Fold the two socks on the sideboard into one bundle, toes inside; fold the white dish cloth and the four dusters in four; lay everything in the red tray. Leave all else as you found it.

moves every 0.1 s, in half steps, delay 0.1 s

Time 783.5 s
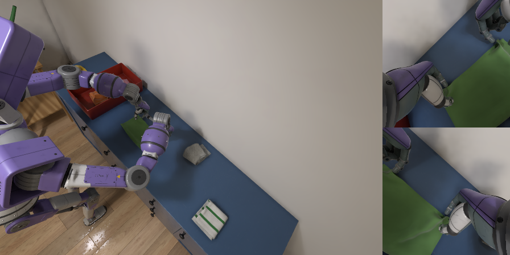C557 R502740383478592469556538574017t515524624i515570626m506543574r490540566e482689307 L467740416470593477426462444018t515476624i515430625m507456574r490460566e389680423

hold
R500500500
hold
R502500501 L502500501
R505498504501500498500 L503498505501500498500
R506494505503500497500 L505494507501500496500
R508492507503500497500 L506492508502500494500
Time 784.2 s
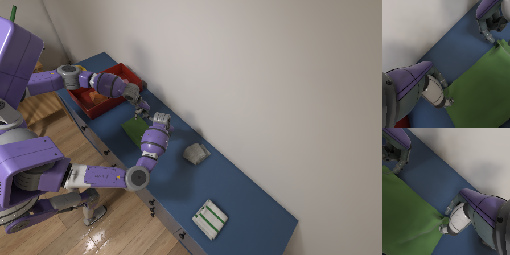C557 R503740384478593471556537574017t515524624i515570626m506543574r490540566e482689307 L467740416471593478426463444018t515476624i515430625m507456574r490460566e389680423

R509492508503500497500 L506492508504500495500
R509492508505500497500 L506494508503500497500e502488501
R508494507505500497500 L506494508503500497500
R509494505503500497500 L509492508503500497500
R507492504503498497500 L506492508503500497500
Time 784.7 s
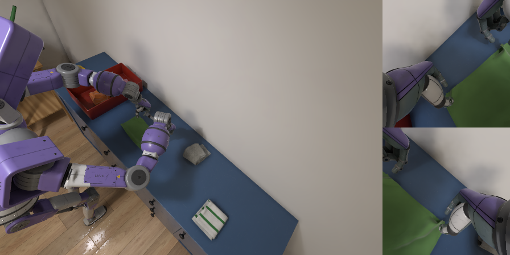C557 R505737386481595474557532576017t515524624i515570626m506543574r490540566e482688307 L470738419475595480425468443018t515476624i515430625m507456574r490460566e388677424

R506482500505496497500 L500482506504502495500
R502476491507496498500 L495474503505504494500
R501472487508496499500 L492472501504506493500
R502472486508496499500 L490472502504506493500
R503472487507496498500 L492470503504506495500
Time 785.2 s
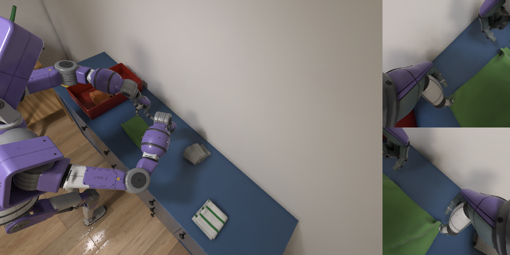C557 R506733385483596479555527579017t515524624i515570626m506543574r490540566e483686304 L469733420478596484422473444018t515476624i515430625m507456574r490460566e386676426

R501472487507494498500 L492470503504506495500
R501470487507494498500 L492472501502506494500
R502470486507496498500 L490470502504504493500
R503470487508496499500 L493470502505504494500
R503472487508496499500e504484474 L493472502504506495500
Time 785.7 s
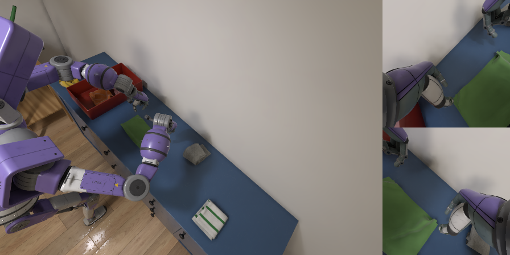C557 R507725382486598485552520583017t515524624i515570626m506543574r490540566e483684297 L467725421484598489418480447018t515476624i515430625m507456574r490460566e381673431

R501486493 L496484499
hold
L499500502500500500500
R500500500
L500500500
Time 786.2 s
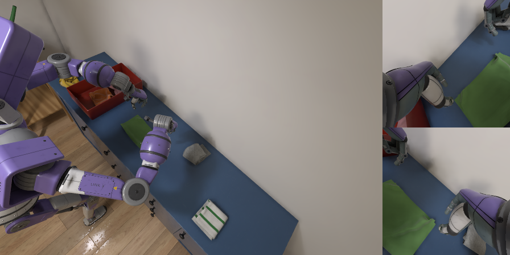C557 R507721380487598488551517584017t515524624i515570626m506543574r490540566e484682294 L466721421486599491416483449018t515476624i515430625m507456574r490460566e379672432

hold
Lt500504501i500495502m499500505
Lt500515502i502484502m499495523
Lt500527501i504473501m497472544
Lt500531498i508471497m498449544
Lt500522496m498448526
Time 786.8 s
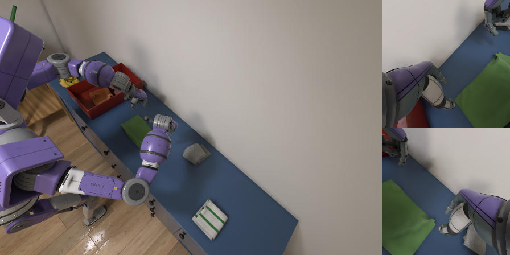C557 R507721380487598488551517584017t515524624i515570626m506543574r490540566e484682294 L466721421486599491416483449055t515496626i518408628m503443610r490460566e379672432

Lm502467507
Lt500504499i502494498m503482500
hold
hold
R506496490503496500500 L501502493501510498500t500492501i500501500m501505500
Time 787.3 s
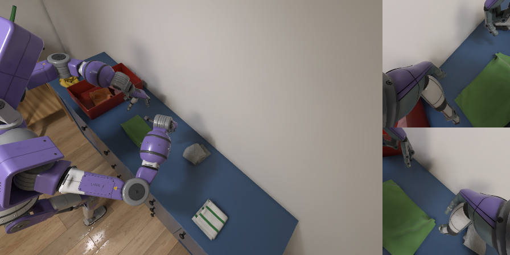C557 R507721380487598488551517584017t515524624i515570626m506543574r490540566e484682294 L466721421486599491416483449096t515512623i523398625m506395625r490460566e379672432

R513492479506492502500 L501502487500518497500t500489501i500508500m500512500
R515490473506490502500 L502502486501522496500t500487501i500510500m500512500e493498505
R514490475506490502500 L502502486501522496500t500487500m500512500
R515490476507490504500 L500502484501522496500t500488500i500508499m500512500
R515492476507490504500 L500502484500522497500t500494500i500510500m500510500
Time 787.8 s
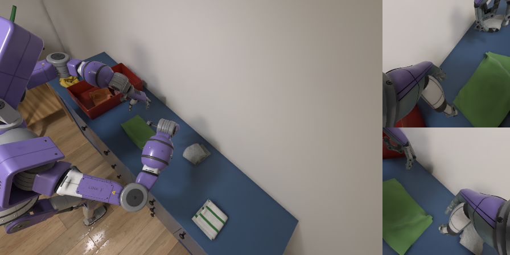C557 R510719375486599491545514588017t515524624i515570626m506543574r490540566e483680288 L467721418487599494408486462075t515498624i523408626m506407625r490460566e378672433

R517490475507490504500 L502502486500522497500t500495500i500504500m500505500
R515492473505492504500 L502502486501520496500i500504500m500503500
R514492475506492502500 L500502484503522497500t500494500i500501500r500500499
R514490475506490502500 L502502483503524497500t500499500m500501500r501500500
R512492474506488505500 L504506480501526496500t500496500i500502500m500503500
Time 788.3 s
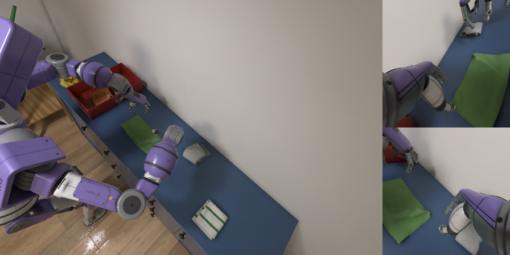C557 R514717369484599496536510593017t515524624i515570626m506543574r490540566e483679282 L467722414489599498402489482057t515488624i523416626m506417625r490460566e376673434

R509496474508488507500 L507510477498530496500t500502500m500499500
R508498472508488507500 L508512472498534496500m500499500r499500500
R508496472507486504500 L508512470498534496500m500499500r499500500
R508496472507486504500 L508510472498534496500e504506495
R507496474508486507500 L507512474500534494500e507504495
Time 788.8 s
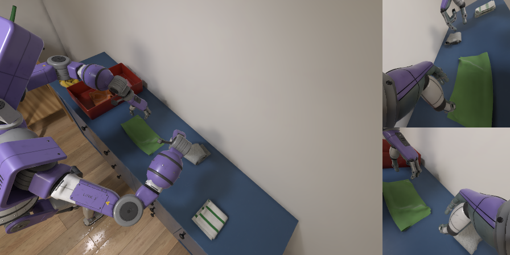C557 R517715361480598501525505597017t515524624i515570626m506543574r490540566e481677277 L469725407493600501401493511056t515488624i523418626m506418625r490460566e377676433

R507496474508486507500 L507512474500534494500
R507496474507488504500 L508512472498534496500
R508496472507488504500 L508512472498534496500
R507496474506486505500 L508512472498532496500
R504498483506490505500 L506514478498524496500
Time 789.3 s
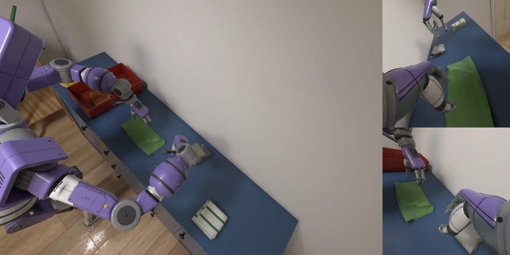C557 R518714354475597505512498599017t515524624i515570626m506543574r490540566e481677274 L471728400498600501409497542056t515489624i523418626m506418625r490460566e380678430

R502498491505494504500 L505516485498516499500
R501500493502494501500 L504518490498514499500
R500500494502496501500 L504516490498514499500
R500500494503496503500 L504518490498514499500
R501500493503496503500 L504516490500514500500
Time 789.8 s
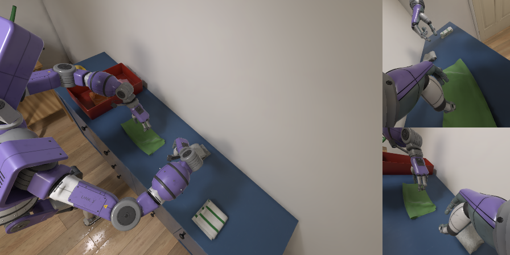C557 R519713351472596507505494600017t515524624i515570626m506543574r490540566e481678275 L472732395500600500419500559056t515489624i523418626m506418625r490460566e383683427

R501500493502496501500 L505516488500514500500
R501500493502494501500 L505518488498512499500
R500500494504494501500 L504518490500512497500
R500500494 L504516490500512497500
R501500496502498501500 L502510494500508500500
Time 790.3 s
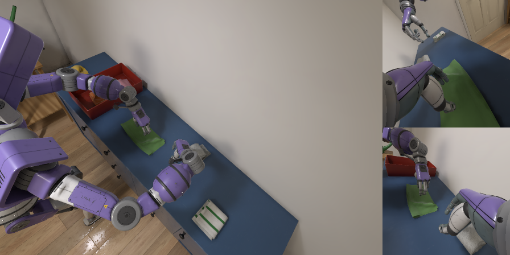C557 R519713350470595508500492600017t515524624i515570626m506543574r490540566e481678275 L474737393501600499426501568056t515489624i523418626m506418625r490460566e385685424

hold
hold
hold
L500516500
L500532500
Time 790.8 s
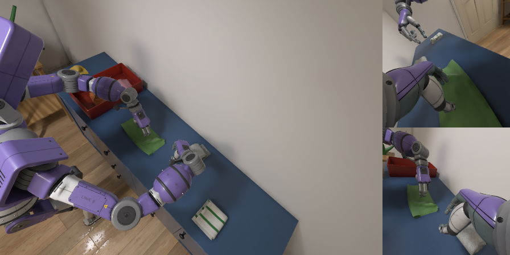C557 R519713349469595508500491600017t515524624i515570626m506543574r490540566e481678275 L474738392501600499429501570056t515489624i523418626m506418625r490460566e386686423

L500532500
L500522500
L500514500
L500510500
L500506500
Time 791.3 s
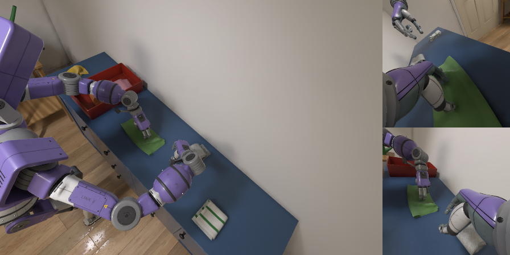C557 R519713349469595508500491600017t515524624i515570626m506543574r490540566e481678275 L474745392501600499429501570056t515489624i523418626m506418625r490460566e386689421

L500506500
hold
hold
Lt500497500i500503500m500503500
Lt500495500i500505500m500505500
hold
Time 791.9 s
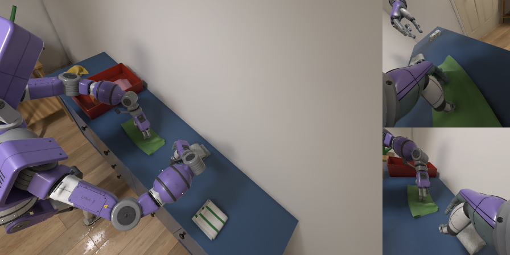C557 R519713349469595508500491600017t515524624i515570626m506543574r490540566e481678275 L474745392501600500429501570055t515489624i523419626m506419625r490460566e386690421

Lt500495500i500505500m500505500
Lt501495500i500505500m500505500
Li500505500m500505500
Lt501496500i500505500m500505500
Lt500496500i500505500m500505500
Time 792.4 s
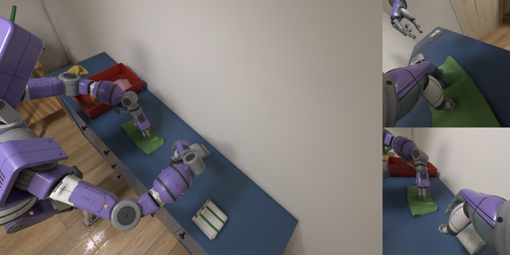C557 R519713349469595508500491600017t515524624i515570626m506543574r490540566e481678275 L474745392501600500429501570042t515484624i523426626m506427625r490460566e386690421

Lt500495500i500505500m500505500
Lt500495500i500506500m500505500
Lt500495500i500506500m500505500
Lt500495500i500506500m500505500
Lt500495500i500506500m500505500
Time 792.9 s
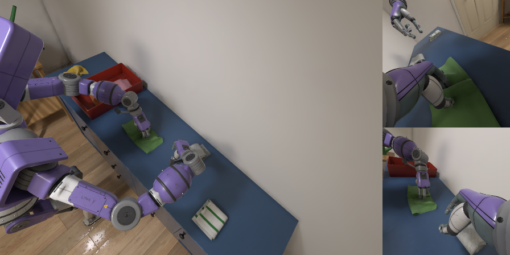C557 R519713349469595508500491600017t515524624i515570626m506543574r490540566e481678275 L474745392501600499429501570029t515478624i523434626m506435625r490460566e386690421

Lt500495500i500506500m500505500
Lt501494500i500506500m500505500
Lt501494500i500507500m500505500
Lt500494500i500507500m500505500
Lt500494500i500508499m500505500
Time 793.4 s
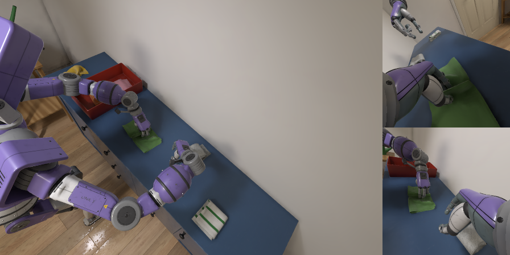C557 R519713349469595508500491600017t515524624i515570626m506543574r490540566e481678275 L474745392501600499429501570014t515472625i524443626m506442625r490460566e386690421

Lt500494500i500508499m500505500
Lt500493500i500507499m500505500
Lt500492500i500505499m500506500
Lt500492499m500506500
Lt501493498m500502499
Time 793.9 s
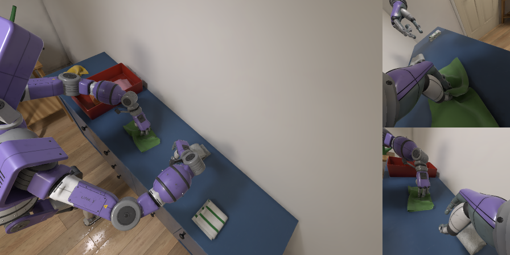C557 R519713349469595508500491600017t515524624i515570626m506543574r490540566e481678275 L474745392501600499429501570002t515467626i524451625m507449626r490460566e386689421

Lt501488496i498505498m499505497r500500499
Lt501483495i497507497m499507496r500500497
hold
Li498506498r500500497
Lr500500497
hold
